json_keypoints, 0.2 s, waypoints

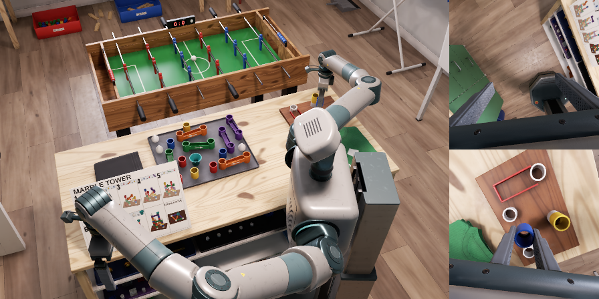R -108 -870 113, 0 1 -100, -21 -98 -1, 34. L 628 271 500, 0 0 -100, 0 -100 0, 128. Base. Camera 295 916 1610, 3 -70 -72, -100 -3 -2
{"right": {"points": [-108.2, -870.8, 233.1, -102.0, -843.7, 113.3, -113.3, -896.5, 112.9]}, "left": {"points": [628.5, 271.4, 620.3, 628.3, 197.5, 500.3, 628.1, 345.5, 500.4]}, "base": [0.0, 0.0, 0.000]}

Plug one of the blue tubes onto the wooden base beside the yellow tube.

{"right": {"points": [-176.8, -880.0, 226.1, -172.2, -858.0, 106.2, -181.5, -901.2, 106.0]}, "left": {"points": [628.5, 271.5, 620.6, 628.3, 197.5, 500.6, 628.2, 345.5, 500.6]}, "base": [-0.1, 0.0, 0.000]}
